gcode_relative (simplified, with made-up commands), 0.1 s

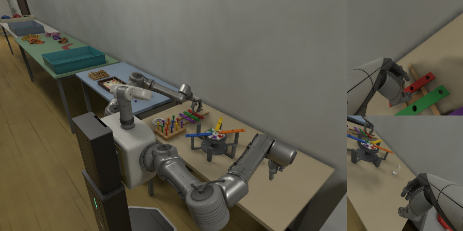R 416 -555 217, 1 0 -100, 94 34 1, 28, tips 15 29 134, 26 73 135, 7 73 135, -11 43 71. L 758 241 44, 0 0 -100, -100 0 0, 29, tips 15 -28 134, 26 -73 136, 7 -73 135, -11 -44 71. Base. Camera -362 -841 952, 54 66 -52, 77 -64 -1

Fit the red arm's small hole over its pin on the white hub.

T1 G91 G1 X0.0 Y0.0 Z0.0 A0.0 B0.0 C0.0 S28.2
T2 G91 G1 X-0.4 Y0.0 Z-5.3
